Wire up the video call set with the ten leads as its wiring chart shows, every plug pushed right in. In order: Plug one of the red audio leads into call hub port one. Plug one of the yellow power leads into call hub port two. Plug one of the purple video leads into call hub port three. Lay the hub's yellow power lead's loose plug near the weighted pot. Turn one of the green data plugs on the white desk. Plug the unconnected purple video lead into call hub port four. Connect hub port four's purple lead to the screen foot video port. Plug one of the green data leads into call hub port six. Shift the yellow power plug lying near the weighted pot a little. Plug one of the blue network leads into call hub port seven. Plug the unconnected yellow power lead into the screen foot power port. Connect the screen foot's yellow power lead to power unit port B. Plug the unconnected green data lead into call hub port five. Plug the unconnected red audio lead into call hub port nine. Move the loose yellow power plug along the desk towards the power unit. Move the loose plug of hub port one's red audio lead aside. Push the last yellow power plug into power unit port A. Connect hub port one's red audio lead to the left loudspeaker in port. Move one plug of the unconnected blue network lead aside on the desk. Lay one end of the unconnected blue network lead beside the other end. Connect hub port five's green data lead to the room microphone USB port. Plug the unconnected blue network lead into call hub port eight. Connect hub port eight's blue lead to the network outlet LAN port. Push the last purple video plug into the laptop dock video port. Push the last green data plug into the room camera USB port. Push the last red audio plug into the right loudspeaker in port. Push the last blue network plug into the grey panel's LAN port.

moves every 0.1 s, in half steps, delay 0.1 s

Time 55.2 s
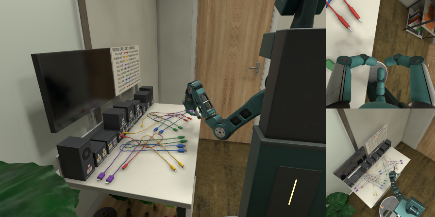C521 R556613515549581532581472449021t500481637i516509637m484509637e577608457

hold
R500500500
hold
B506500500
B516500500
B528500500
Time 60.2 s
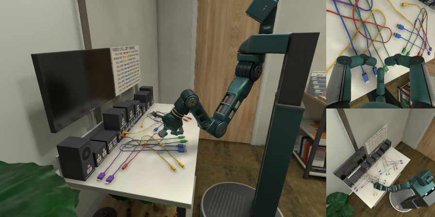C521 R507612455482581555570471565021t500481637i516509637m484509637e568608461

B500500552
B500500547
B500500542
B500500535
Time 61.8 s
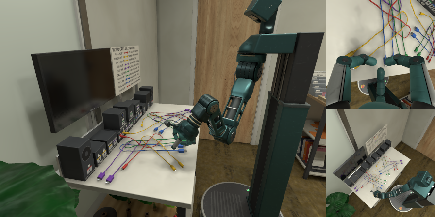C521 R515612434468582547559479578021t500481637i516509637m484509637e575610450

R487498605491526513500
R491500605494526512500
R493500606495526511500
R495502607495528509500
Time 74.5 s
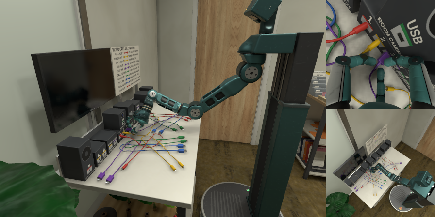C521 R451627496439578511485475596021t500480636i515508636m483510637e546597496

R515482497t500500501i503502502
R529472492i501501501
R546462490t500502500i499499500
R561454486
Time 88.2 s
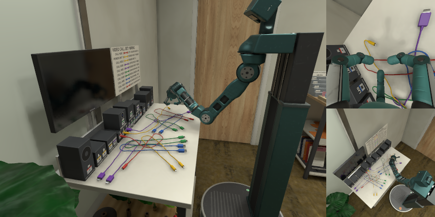C521 R517614578490585551515552416035t500474637i522513636m478513637e571613507

R543498416498450499500
R535502432498460499500
R524504454498472499500
R511504474498484499500
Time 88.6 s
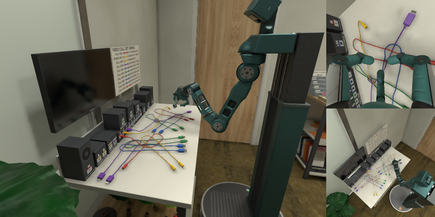C521 R525612560474585545544552427035t500474637i522513636m478513637e586621499

R503504490
hold
hold
R501500503 B500500501
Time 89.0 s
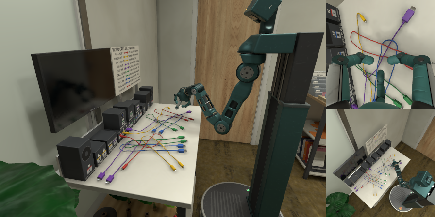C521 R527613557471586542549552430035t500474637i522513636m478513637e589622497

B500500503
B500500507
B500500514
B500500521
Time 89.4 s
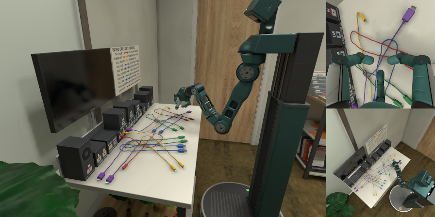C521 R526613556470586542550551430035t500474637i522513636m478513637e589622497

R499500497 B500500528
B500500534
B500500540
B500500546
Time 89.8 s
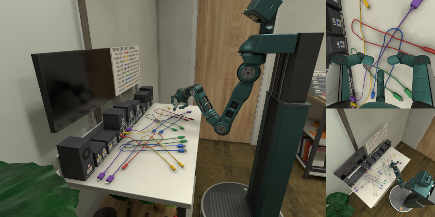C521 R520613547467586539555551434035t500474637i522513636m478513637e588622494

B500500552
B500500557
B500500562
B500500566
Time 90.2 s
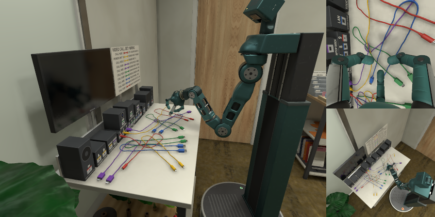C521 R511613530461586534565551443035t500474637i522513636m478513637e586622487

R499498497 B500500570
B500500573
R500500500 B500500577
B500500579
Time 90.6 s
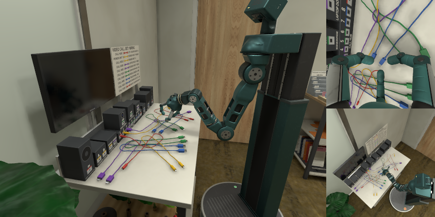C521 R503613503455586525575551459035t500474637i522513636m478513637e585622478

B500500581
B500500582
B500500583
B500500584
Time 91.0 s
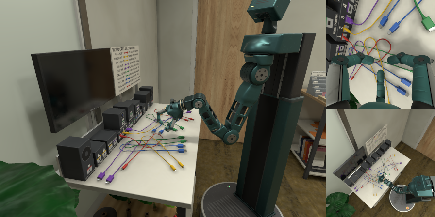C521 R501613472450586513583551478035t500474637i522513636m478513637e587622467

B500500584
B500500583
B500500581
B500500579
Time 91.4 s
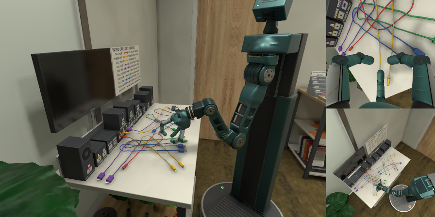C521 R508613440449586500586551500035t500474637i522513636m478513637e592622457

B500500576
B500500573
B500500569
B500500566
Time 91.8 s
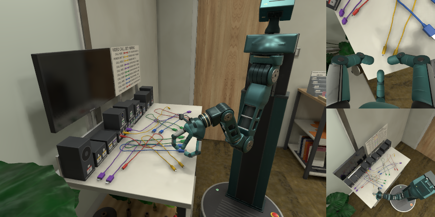C521 R520613413450586488583551520035t500474637i522513636m478513637e598622449

B500500561
B500500555
B500500550
B500500544
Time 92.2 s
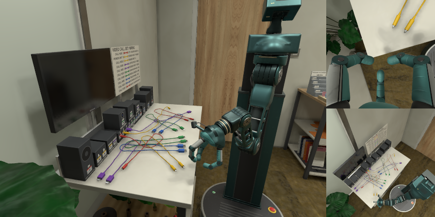C521 R535613393453586479578551535035t500474637i522513636m478513637e605622444

B500500539
B500500532
R499500502 B500500526
B500500519
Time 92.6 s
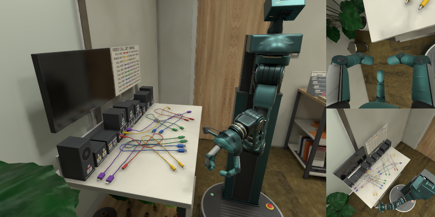C521 R546613383456586474573551545035t500474637i522513636m478513637e610622441

B500500512
R497500501 B500500505
B504500501
B513500500
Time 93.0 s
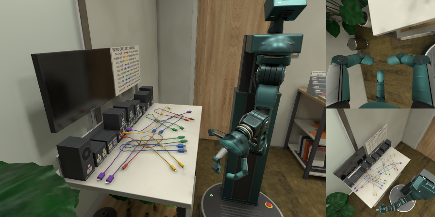C521 R550613380457586472571551548035t500474637i522513636m478513637e611622441

B525500500
R499502493500500500500 B536500500
R499504493 B545500499
B552500499
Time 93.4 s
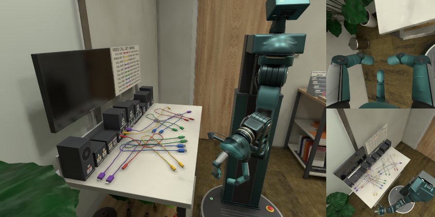C521 R548612370457586471571552547035t500474637i522513636m478513637e609622431

B558500500
B563500500
B566500500
B566500500
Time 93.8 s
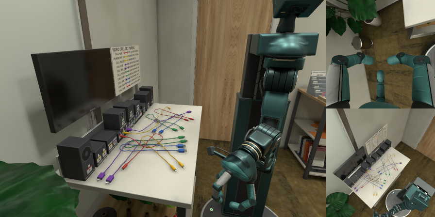C521 R542613346457586471571552547035t500474637i522513636m478513637e603622407

B564500500
B560500500
B554500500
B547500500
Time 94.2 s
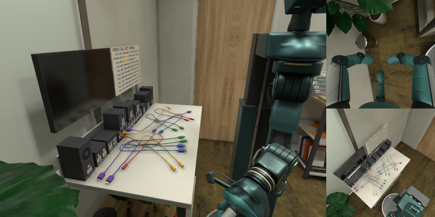C521 R535613318457586471571551547035t500474637i522513636m478513637e596622379

B539500500
B529500500
B518500500
hold
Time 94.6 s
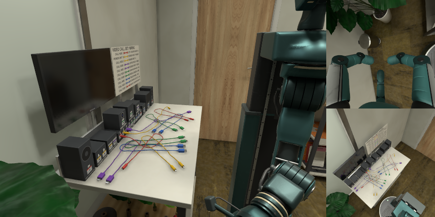C521 R531613301457586472571551548035t500474637i522513636m478513637e592622362

B501500497
B499500491
B500500483
B500500476
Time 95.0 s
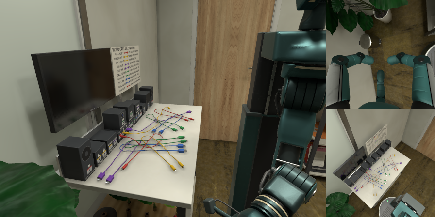C521 R530613301457586472572552546035t500474637i522513636m478513637e591622361

B500500470
R499500502 B500500464
B500500458
B500500452
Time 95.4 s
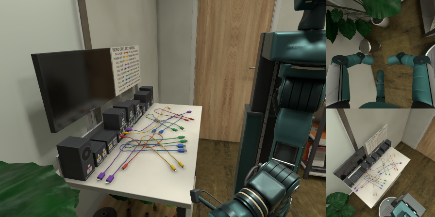C521 R521613308454586476576552540035t500474637i522513636m478513637e588622363

B500500446
B500500441
R499500502 B500500437
R499498502 B500500433
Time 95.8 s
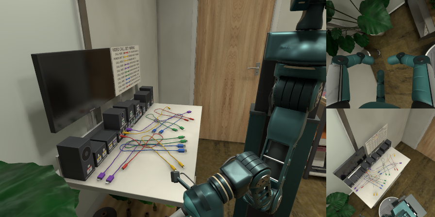C521 R507613323451586483581552527035t500474637i522513636m478513637e582622367

B500500429
R500500500500502500500 B500500426
B500500422
B500500419
